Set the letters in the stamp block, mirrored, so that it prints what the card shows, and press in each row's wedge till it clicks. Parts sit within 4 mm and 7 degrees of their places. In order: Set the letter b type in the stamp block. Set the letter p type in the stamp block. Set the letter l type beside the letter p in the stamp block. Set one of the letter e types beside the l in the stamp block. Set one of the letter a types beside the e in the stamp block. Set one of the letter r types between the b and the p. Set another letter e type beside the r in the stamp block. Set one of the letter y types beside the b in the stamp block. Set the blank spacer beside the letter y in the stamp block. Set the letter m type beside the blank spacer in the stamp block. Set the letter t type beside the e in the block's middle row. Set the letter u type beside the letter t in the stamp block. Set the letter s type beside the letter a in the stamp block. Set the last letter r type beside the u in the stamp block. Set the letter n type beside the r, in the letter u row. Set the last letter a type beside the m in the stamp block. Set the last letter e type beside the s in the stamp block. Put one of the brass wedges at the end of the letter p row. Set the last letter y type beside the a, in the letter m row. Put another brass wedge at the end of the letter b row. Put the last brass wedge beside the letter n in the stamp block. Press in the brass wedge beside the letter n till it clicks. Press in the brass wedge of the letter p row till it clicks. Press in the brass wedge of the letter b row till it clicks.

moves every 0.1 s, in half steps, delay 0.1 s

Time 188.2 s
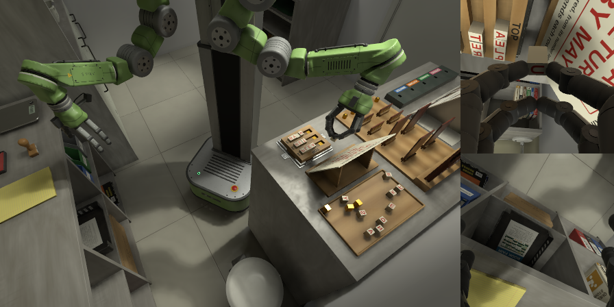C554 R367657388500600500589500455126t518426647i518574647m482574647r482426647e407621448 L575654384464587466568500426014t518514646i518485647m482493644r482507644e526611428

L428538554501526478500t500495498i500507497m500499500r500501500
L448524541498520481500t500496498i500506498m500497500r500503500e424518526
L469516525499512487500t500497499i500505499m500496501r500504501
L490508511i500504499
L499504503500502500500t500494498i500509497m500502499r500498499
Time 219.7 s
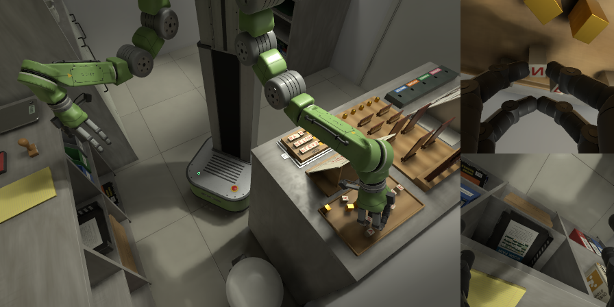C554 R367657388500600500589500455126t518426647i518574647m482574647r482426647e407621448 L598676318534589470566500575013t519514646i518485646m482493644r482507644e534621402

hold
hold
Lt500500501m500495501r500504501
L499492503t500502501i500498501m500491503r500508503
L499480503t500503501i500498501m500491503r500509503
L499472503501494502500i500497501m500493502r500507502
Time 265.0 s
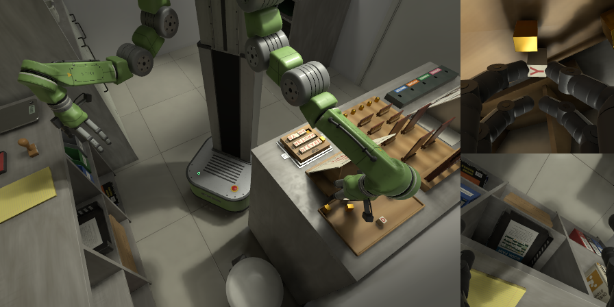C554 R367657388500600500589500455126t518426647i518574647m482574647r482426647e407620448 L582674341503593536400500508013t519514646i518485646m482492643r482506644e542602385

L509434496504498500500t500490496i500514494m500505498r500495498
L523414492509502496500t500491497i500512495m500503499r500497499
L536406492516506491500t500492497i500511496m500502499r500498499
L541404508518514487500m500501500r500498500
L542406529517522484500t500493497i500509497m500500501r500499500
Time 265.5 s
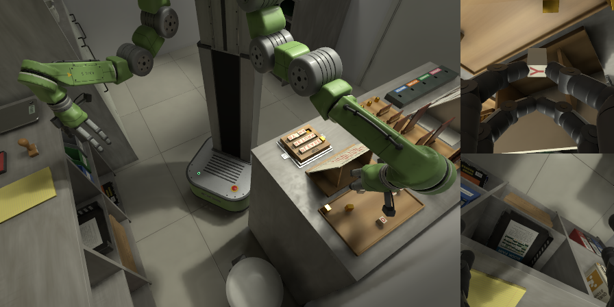C554 R367657388500600500589500455126t518426647i518574647m482574647r482426647e407620448 L589654340509590543401504511013t519514646i518485646m482493643r482506643e545591380

L537410553517528479500t500494498i500508498m500499501r500501501
L532418571518534477500t500495499i500507498m500498501r500502501
L525434585522538477500t500496499i500506498m500498501r500503501
L519450595530538478500t500497499i500505499m500497501r500503501
L510476601534534487500i500504499m500497501r500503501
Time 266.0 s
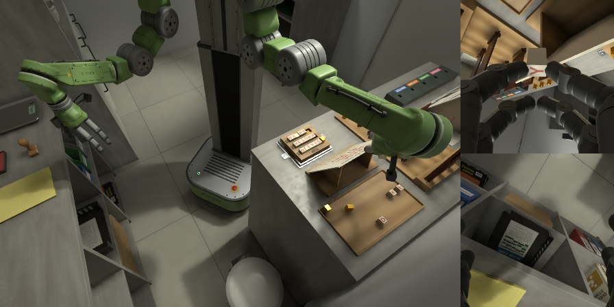C554 R367657388500600500589500455126t518426647i518574647m482574647r482426647e407620448 L599632357539577550411518542014t519514647i518484647m482491645r482508645e538591390

L501502600536530497500t500497499m500497501r500503501
L491530596535524510500t500498499i500503499
L480554592534520522500m500498500r500502500
L471570586526516532500m500498500
L464574580513514538500r500501500
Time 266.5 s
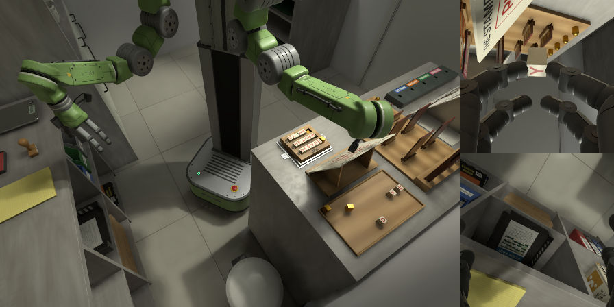C554 R367657388500600500589500455126t518426647i518574647m482574647r482426647e407620448 L597638382548564559425496566015t519515647i518484647m482487646r482512646e528604409

L453570576498514540500t500496499i500506498m500502500r500498500
L443564574487516539500t500493498i500510496m500507498r500494498
L433556570475516533500t500493497i500511495r500493497
L427550566471516528500t500494498i500509497m500504499r500497499
L431542555472516521500t500496498i500506498m500499500r500501500
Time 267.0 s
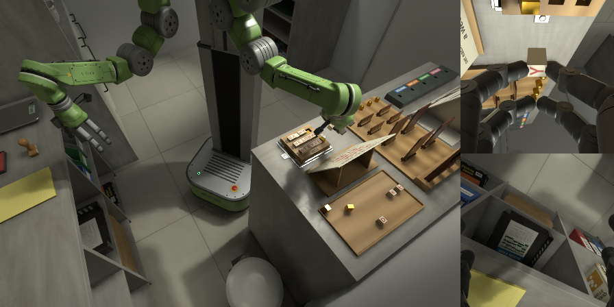C554 R367657388500600500589500455126t518426647i518574647m482574647r482426647e407620448 L582656401532583545441480578014t519514647i518485646m482492644r482507644e516609430

L437536546474514516500i500505499m500497501r500503502
L455526531481510511500t500497499i500504499m500496501r500504501
L475516518489504505500r500503501
L489510509495500502500
Li500505498
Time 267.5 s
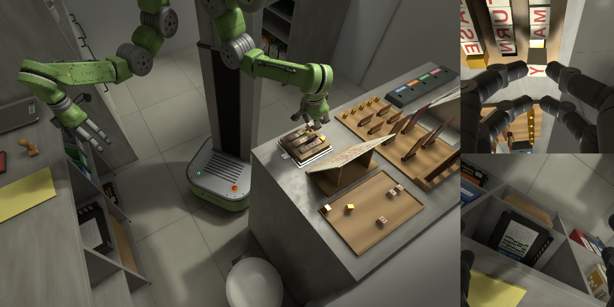C554 R366657388500600500589500455126t518426647i518574647m482574647r482426647e407620448 L568664410527593526451490586015t519515647i518484647m482488645r482511645e499615448

Lt500496499i500506498m500501500r500499500
hold
Lt500495498i500506498
Lt500496498i500505498
L503500501m500499500r500501500
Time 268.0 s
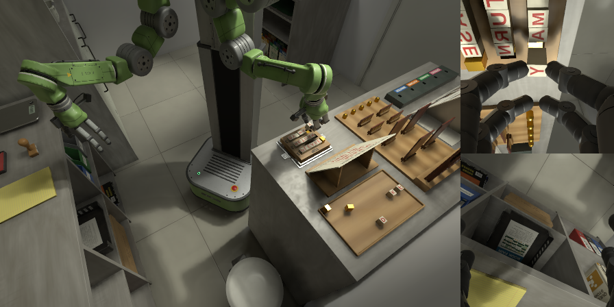C554 R366657388500600500589500455126t518426647i518574647m482574647r482426647e407620448 L568664410526593526450490586014t519514647i518484647m482489645r482510645e499615448

L504500500t500498499i500504499m500498500
Lt500497499i500505498m500499500
Lt500494498i500509497m500503499r500497499
Lt500491497i500513495m500508497r500492497
Li500513495m500508497r500492497
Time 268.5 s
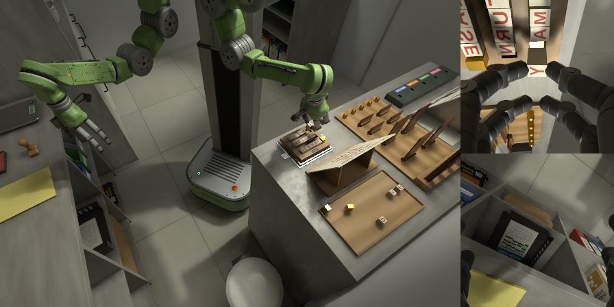C554 R366657388500600500589500455126t518426647i518574647m482574647r482426647e407620448 L569664409526593526450490586014t519514647i518484646m482489645r482509645e499615448

L499500503500502500500t500492497i500512496m500504498r500496498
L498500505t500494498i500509497m500500501r500501500e497508503
L498504505t500496498i500507498m500498501r500502501
L500514504i500505498m500497501r500503501
L501520502t500497499i500505499m500496501r500503502
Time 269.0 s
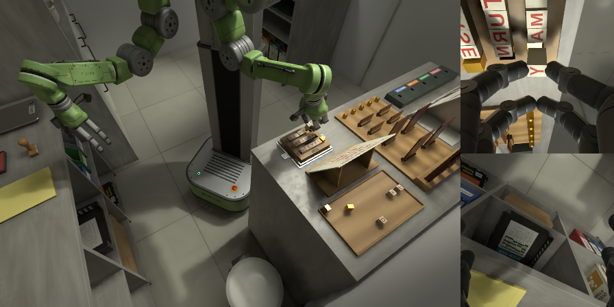C554 R366657388500600500589500455126t518426647i518574647m482574647r482426647e407620448 L568665410527593526451490587014t519514647i518484646m482492644r482507644e499617448

L501518502i500504499r500503501
L501514502t500495499i500508498m500501500r500499500
L502508499t500495498
L502504499497500499500i500507498m500501500r500499500
L500506504494500496500t500496498i500505498m500499500r500501500
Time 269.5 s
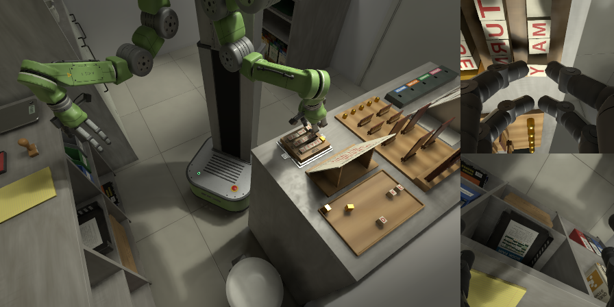C554 R366657388500600500589500455126t518426647i518574647m482574647r482426647e407620448 L568669410527593526451490587014t519514647i518484647m482490645r482508645e498618448

L496508506490500493500t500497499i500504498m500497500r500503500
L494508505488500492500m500497501r500503501
L494508505489500494500i500505498m500499500r500501500
L497506503t500493498i500510497m500504499r500496499
L500504500t500491497i500512496m500507497r500493497
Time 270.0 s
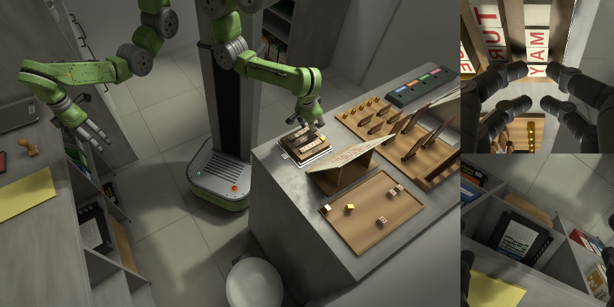C554 R366657388500600500589500455126t518426647i518574647m482574647r482426647e407620448 L567671410531593518451500587015t519515647i518484646m482488645r482511645e493618453

Lt500492497
Lt500494498i500509497m500502500r500498500e502544499
Lt500495498i500507498m500498501r500502501e502544499
Lt500496498i500506498m500497501r500503501e502544499
Lt500496499i500505499m500497501r500503501
hold
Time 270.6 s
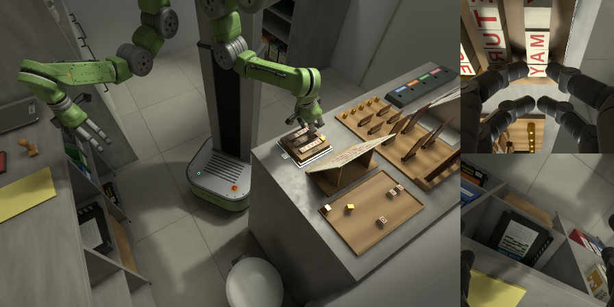C554 R366657388500600500589500455126t518426647i518574647m482574647r482426647e407620448 L567671410531593518451500587014t519515647i518485646m482490644r482508644e493618453

Lt500498499i500503499m500500501r500501500
Lt500499500i500500499m500501500r500499500
Lt500501500i500499500r500499500
Lt500501500i500498500m500499499r500501500
Lt500502499i500497500m500498499r500502499
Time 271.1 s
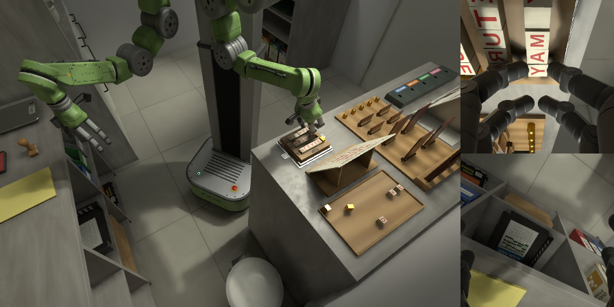C554 R366657388500600500589500455126t518426647i518574647m482574647r482426647e407620448 L567671410531593518451500587016t519516648i518484646m482490645r482509645e493618453

Lt500502499i500496500m500496500r500503500
Lt500503499i500495500r500503500
Lt500502500i500494501
L501494502t500502500i500492501m500497500r500505500
L501482502i500492502m500496501r500506501
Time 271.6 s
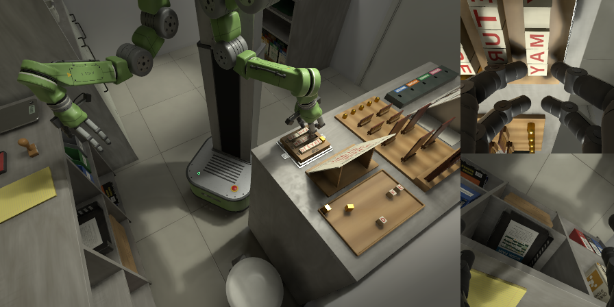C554 R366657388500600500589500455126t518426647i518574647m482574647r482426647e407620448 L567671410531593518451500587021t519520647i518482645m482486645r482512645e493618453

L505460498i500493502m500495502r500506502
L514434487502502499500i500499501r500504502
L524420471504502500500i500504500m500497501r500503501
L540418449504504500500
L552424430506506499500
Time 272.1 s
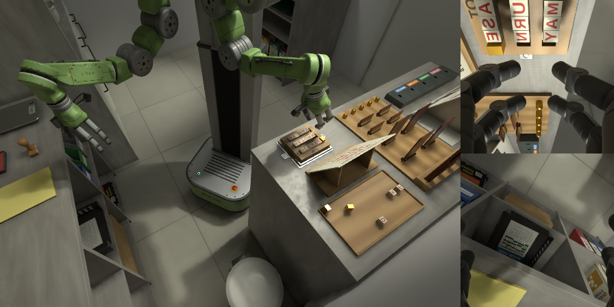C554 R366657388500600500589500455126t518426647i518574647m482574647r482426647e407620448 L570656405532593519452498588027t519521647i518478647m482481646r482519647e498617449

L556434420508506499500
L554444412508506494500
L549450403508508490500
L537458398510508484500
L524464393512508477500
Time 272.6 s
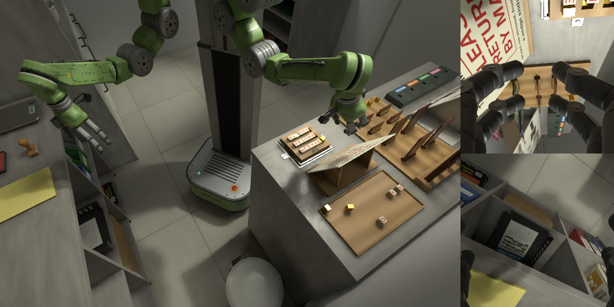C554 R367657388500600500589500455126t518426647i518574647m482574647r482426647e407620448 L585639381538589525457493590025t519521647i518480647m482480647r482520647e518611427

L511474388513506476500
L496484383513506481500
L483498385514504487500
L474518389512502492500
L466538397508500499500
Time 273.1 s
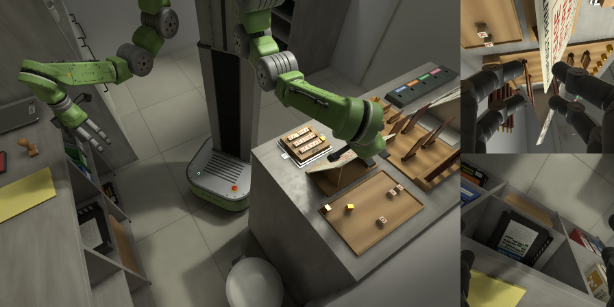C554 R367657388500600500589500455126t518426647i518574647m482574647r482426647e407620448 L585634350553577535459487590025t519521647i518480647m482480647r482520647e526604402

L460558406503500503500
L456578428494500507500
L455594450486498508500
L460602474479498512500
L466602498472500515500
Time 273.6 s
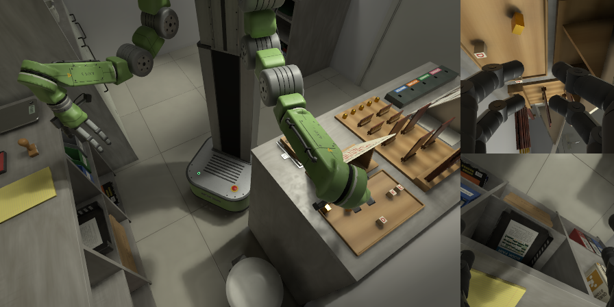C554 R367657388500600500589500455126t518426647i518574647m482574647r482426647e407620448 L574653329549580535458487590025t519521647i518480647m482480647r482520647e526602383

L475586513471500513500
L486560517478500510500
L492534512487500506500
L496514506
Le498512505
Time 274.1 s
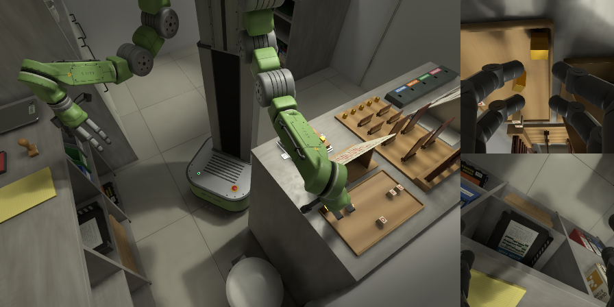C554 R367657388500600500589500455126t518426647i518574647m482574647r482426647e407620448 L569670331541589519458500591025t519521647i518480647m482480647r482520647e524612393

hold
hold
L500498504
L500502504
L502512504
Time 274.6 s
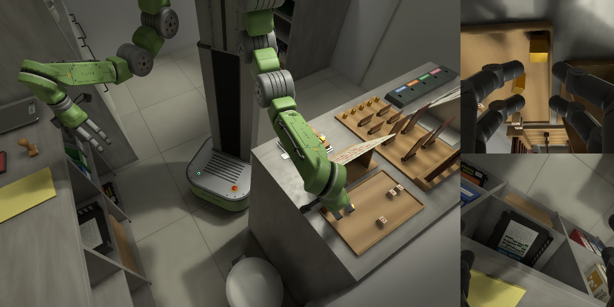C554 R367657388500600500589500455126t518426647i518574647m482574647r482426647e407620448 L569670331541589519458500591025t519521647i518480647m482480647r482520647e524613394

L503518503
L502518504
L499514503
L499508503
Lt500495500i500506499m500505500r500495500
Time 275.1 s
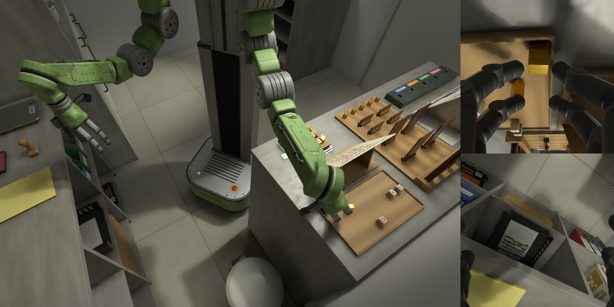C554 R367657388500600500589500455126t518426647i518574647m482574647r482426647e407620448 L570675331541589519458500591025t519521647i518480647m482480647r482520647e524615394

hold
Lt500495500m500505500r500495500
Lt500496498i500506498m500505498r500495498
Lt500491496i500514495m500513495r500487495
Lt500485493i500523489m500520490r500480490
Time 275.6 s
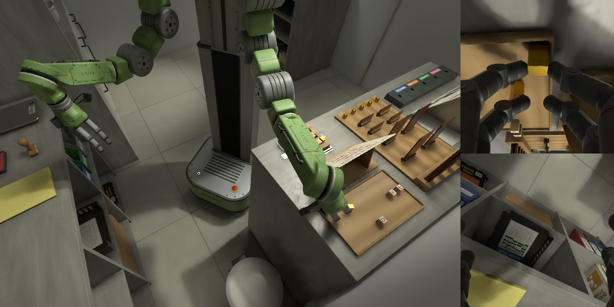C554 R367657388500600500589500455126t518426647i518574647m482574647r482426647e407620448 L570675331541589519458500591015t519515646i518485646m482487646r482513646e524615394

L500492500t500484493i500524489m500519491r500481491
L499478498502504499500t500483493i500524489
L499456494507508497500
L501426488514514496500
L505402491516518497500t500485493i500523489m500512494r500487494
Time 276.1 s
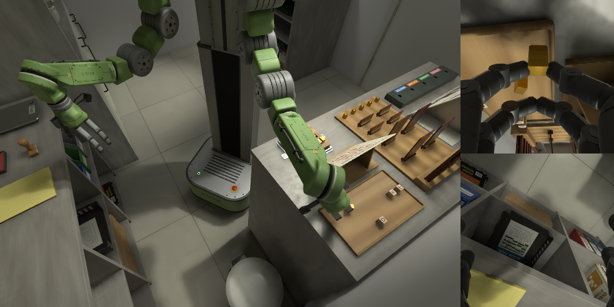C554 R367657388500600500589500455126t518426647i518574647m482574647r482426647e407620448 L570669330543588521462497593012t519514646i518486646m482495642r482506642e524613393

L510386502514522498500t500486494i500521490m500511495r500489495
L517384519513524499500t500487494i500520491m500510495r500490495e500472504
L524388539512526501500t500488495i500519492m500509496r500491496
L532402560512524501500i500518492m500508496r500492496
L536420580512522501500m500508497r500492497
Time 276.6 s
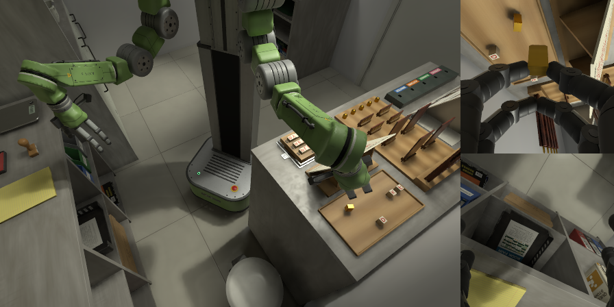C554 R367657388500600500589500455126t518426647i518574647m482574647r482426647e407620448 L574639334549585520484486598012t519514646i518486646m482494643r482506643e524605393

L540448594513518501500t500489496i500517493r500493497
L543478606520512500500m500507497
L540508609522504501500i500516494m500506497r500494497
L534536605521494504500t500490496i500514495m500505498r500495498
L527556604516486506500t500492496i500513495m500503498r500497498
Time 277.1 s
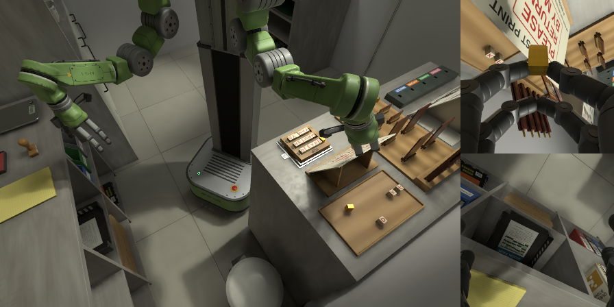C554 R367657388500600500589500455126t518426647i518574647m482574647r482426647e407620448 L585632360550582527496471596013t519515646i518486646m482494643r482506643e524606408

L515564605504482509500t500493497i500512495m500502499r500498499
L499566606491478509500i500511496m500501500r500499500
L483562604483472506500t500491497i500513495m500504499r500496499
L469558602478468501500t500489496i500516493m500507497r500492497
L457556599476468495500t500488496m500508497
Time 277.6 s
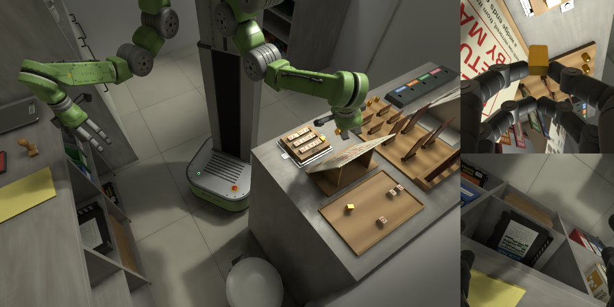C554 R367657388500600500589500455126t518426647i518574647m482574647r482426647e407620448 L585649388538587532478475594013t519515646i518486646m482494644r482507644e518613426

L452554592476468491500t500490496i500515494m500506497r500494497
L450548584477470488500t500492497i500513496m500504499r500497499
L456538568482476489500t500494498i500510497m500501500r500499500
L469526547488482492500t500495498i500508497m500499500r500501500
L484514527494490496500t500496499i500507498m500498501r500502501
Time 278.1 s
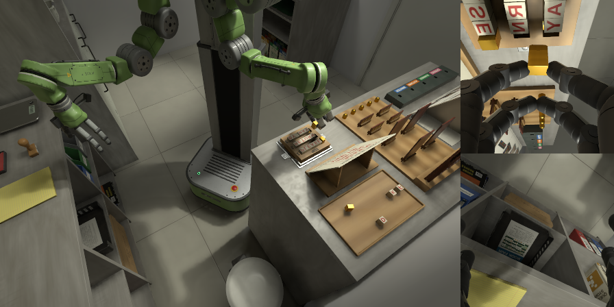C554 R366657388500600500589500455126t518426647i518574647m482574647r482426647e407620448 L572662410539589523453498588014t519515647i518486647m482493644r482507644e498617450

Lt500497499i500505498m500497501r500503501e495556504
Lm500497501r500503501e505552496
Lt500497499i500504499m500497501r500503501e506550493
Lm500497501r500503501e506550495
Li500504499
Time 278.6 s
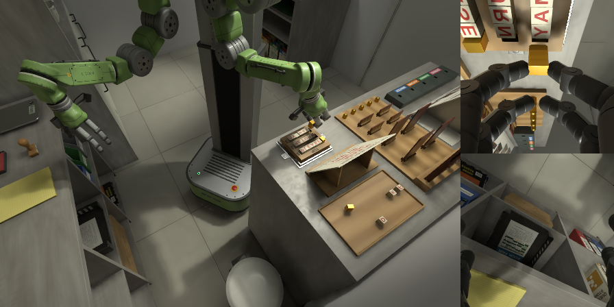C554 R366657388500600500589500455126t518426647i518574647m482574647r482426647e407620448 L571663412539589523451500587015t519516647i518485647m482490645r482510645e495618453

hold
L499504503498500501500i500505498m500501500r500499500
L497514503t500496498i500506497m500502499
L497518503497500499500r500498499
L499516503i500506498
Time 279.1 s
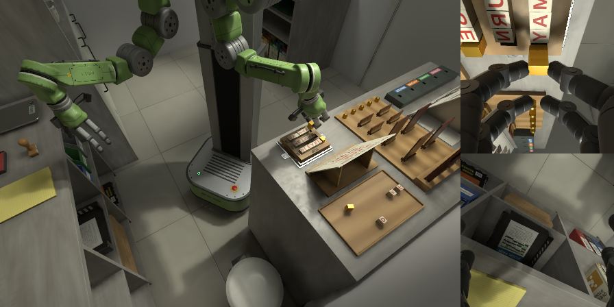C554 R366657388500600500589500455126t518426647i518574647m482574647r482426647e407620448 L571665412539589522451500587014t519516647i518485647m482489645r482511646e494618454

L502512504t500493498i500509497m500504499r500496498
L501512502t500490497i500514495m500509497r500492497
L501512502t500488495i500518493m500511495r500489495
L501512502t500490496i500515494m500507497r500493497
L501510502t500492497i500511496m500502499r500498499
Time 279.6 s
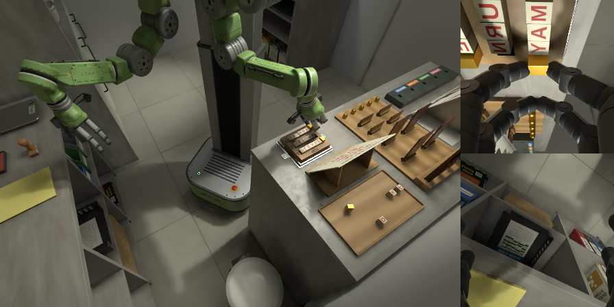C554 R366657388500600500589500455126t518426647i518574647m482574647r482426647e407620448 L570669412540589521451501587013t519515647i518486646m482494644r482506643e493619454

L501506502t500494498i500509497m500499500r500501500
Lt500496499i500507498m500498501r500502501
Li500506498m500497501r500503501
Lt500497498i500505498m500497501r500503501
Lt500498499i500503499m500499500r500501500
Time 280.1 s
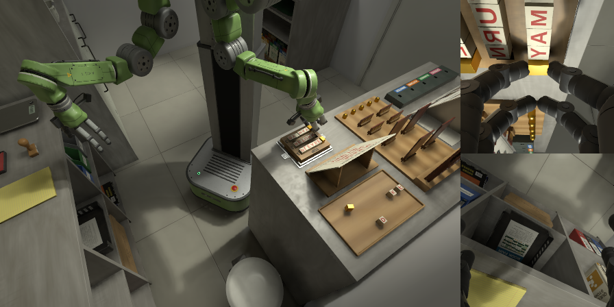C554 R366657388500600500589500455126t518426647i518574647m482574647r482426647e407620448 L570670412540589521451501587014t519516647i518485647m482492645r482509644e493620455

Lt500499500i500501500m500501500r500499500
Lt500501500i500499500
Lt500501500i500498500m500500499r500501500
Lt500502500i500498500m500498500r500502500
Lt500503500i500497500m500497500r500503500
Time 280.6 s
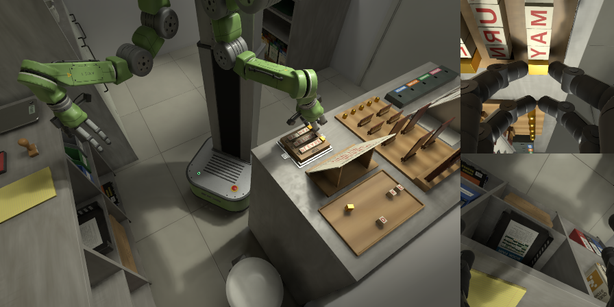C554 R366657388500600500589500455126t518426647i518574647m482574647r482426647e407620448 L570670412540589521451501587018t519517647i518484647m482492644r482509644e493620455

Lm500494501r500504500
Lm500493501r500506501
Lt500500499m500493502r500506502
Lr500505502
L501494502i500499499m500496501r500504501
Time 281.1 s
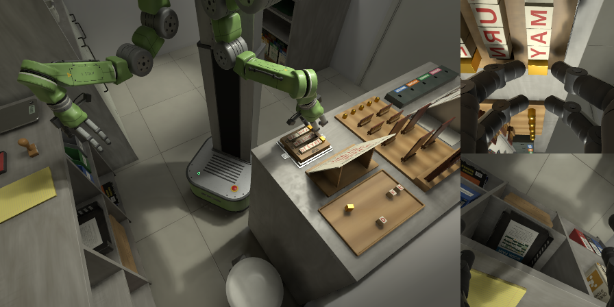C554 R366657388500600500589500455126t518426647i518574647m482574647r482426647e407620448 L570670412540589521451501587023t519520647i518481647m482483646r482516646e493620455

L501480502
L505462498r500502500
L517440488503496501500
L532426474506494499500
L555424456512492497500
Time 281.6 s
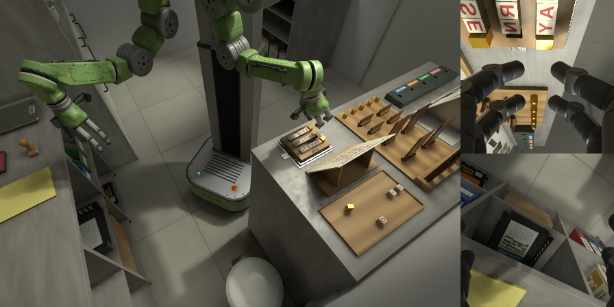C554 R366657388500600500589500455126t518426647i518574647m482574647r482426647e407620448 L573660410539589523449500586023t519520646i518480646m482481647r482519646e495618452

L569430440515488495500
L573438428518486492500
L572446421518486487500
L568452417517484484500
L562456413513482485500
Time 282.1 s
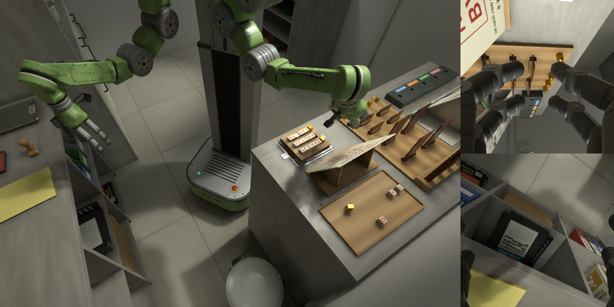C554 R367657388500600500589500455126t518426647i518574647m482574647r482426647e407620448 L591642392542581542439491579023t519520646i518480646m482480647r482519646e518614428

L556460406508480488500
L548470402500478491500
L534486395493474499500e566450393
L518506393485468505500e562438399
L500530397482464508500
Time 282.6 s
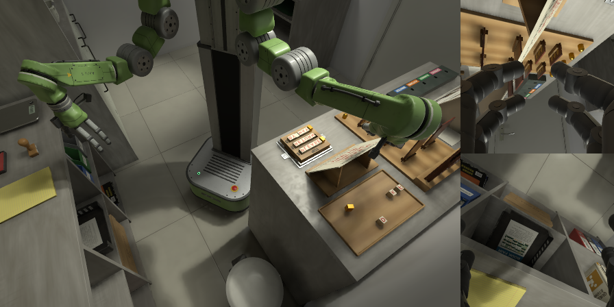C554 R367657388500600500589500455126t518426647i518574647m482574647r482426647e407620448 L603634365535577553422493562023t519520646i518480646m482480647r482519646e537601398

L482554407482462508500e543462421
L467574418485460505500
L455584430486460502500
L448590444485462500500
L445592457484464498500
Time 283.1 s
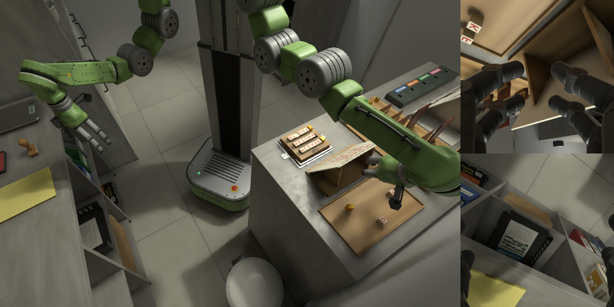C554 R367657388500600500589500455126t518426647i518574647m482574647r482426647e407620448 L596651342512584552405495530023t519520646i518480646m482480647r482519646e548589376

L446588467485466496500
L454574477488472497500
L467554486490482498500
L481530493493490499500
L491514500
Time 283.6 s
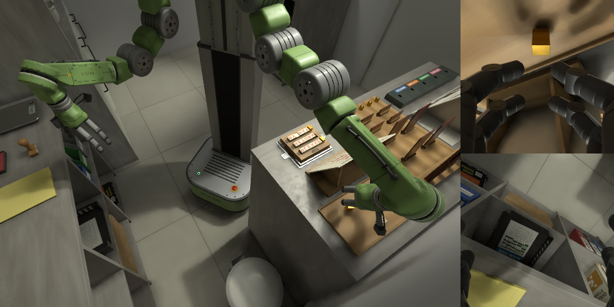C554 R367657388500600500589500455126t518426647i518574647m482574647r482426647e407620448 L585669334503589546400500506023t519520646i518480646m482480647r482519646e547593371

hold
L499500503500500500500
hold
hold
L500508504
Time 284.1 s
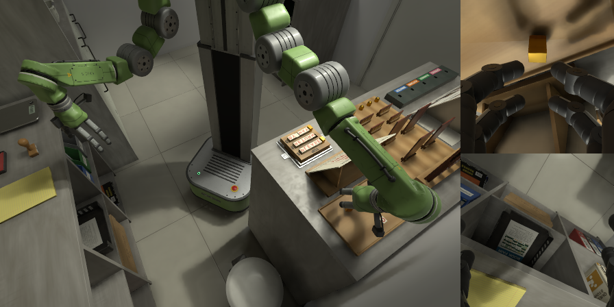C554 R367657388500600500589500455126t518426647i518574647m482574647r482426647e407620448 L584671334502589546400500505023t519520646i518480646m482480647r482519646e547594371

L502516505
L502518505
L500514504
L499508503
L498504501t500498500i500502500m500503500r500498500
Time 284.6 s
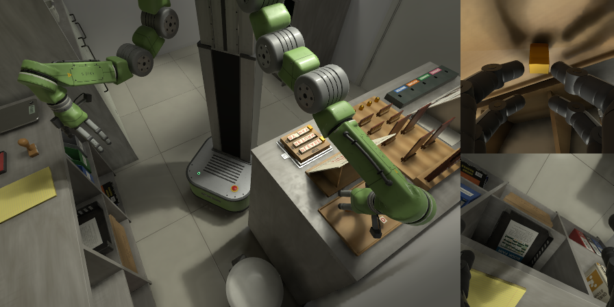C554 R367657388500600500589500455126t518426647i518574647m482574647r482426647e407620448 L584675334502589546400500505023t519520646i518480646m482480647r482519646e548596371

Lt500496500i500504500m500505500r500496500
Lr500496500
Lt500496500i500504500r500496500
Li500504499m500504499r500496499
Lt500492497i500512495m500512495r500488495
